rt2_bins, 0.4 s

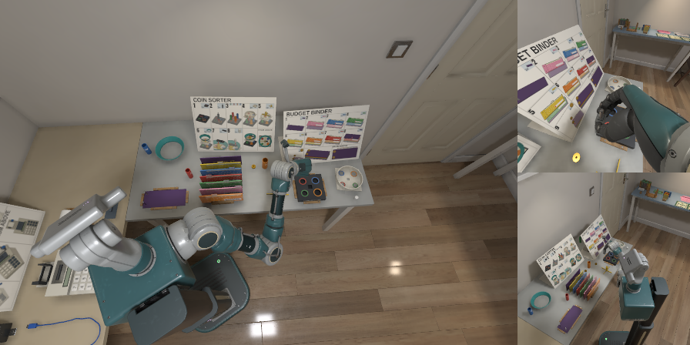R 175 -660 192, 47 -24 -85, -46 -89 0, 15, tips 15 31 124, 24 60 126, 6 61 125, -10 43 56, -22 41 51. Base. Camera -178 -208 1151, 38 -25 -89, -54 -84 1

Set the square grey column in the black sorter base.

0 73 101 88 129 130 109 254 128 128 128 128 128 128 128 128 128 128 128 128 128 128 128 128 128 128
